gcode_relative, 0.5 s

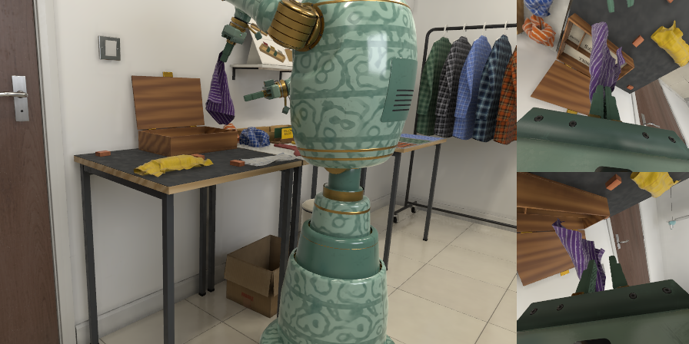R 473 -52 1029, 63 73 -28, -76 65 0, 24. L 563 -11 1174, 39 16 -91, -38 92 0, 2. Base. Camera -597 1109 1094, 64 -74 -22, -75 -66 4

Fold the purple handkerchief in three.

T1 G91 G1 X30.7 Y30.8 Z2.8 A2.3 B-2.0 C-5.3 S23.8
T2 G91 G1 X0.0 Y0.0 Z0.0 A0.0 B0.0 C0.0 S3.0
